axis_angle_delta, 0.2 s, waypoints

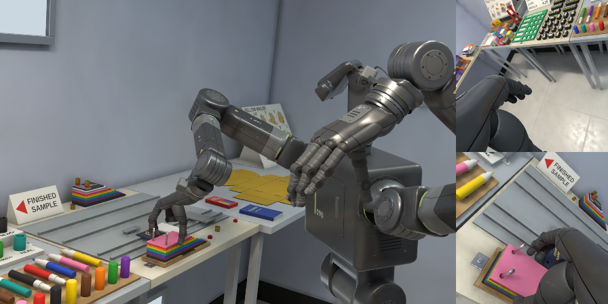R 461 -141 59, 0 0 -100, 67 -75 0, 61, tips 15 8 125, 24 84 125, 6 85 126, -10 41 61, -22 40 55. L 382 494 354, 0 0 -100, -100 0 0, 96, tips 15 12 123, 21 -106 124, 4 -106 125, -13 -107 122, -28 -104 102. Base. Camera 788 1195 556, -32 -93 -19, -95 31 10

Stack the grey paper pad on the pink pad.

right position: -0.3 -0.6 2.0; rotation: -0.03 0.02 1.00 2.3; gripper: 6.2; thumb: 0.0 0.0 0.0; index: 0.0 0.0 0.0; middle: 0.0 -0.1 0.0; ring: 0.0 -0.1 0.1; little: 0.1 0.0 0.3
left position: 0.0 0.0 0.0; rotation: 0.15 -0.99 0.02 0.1
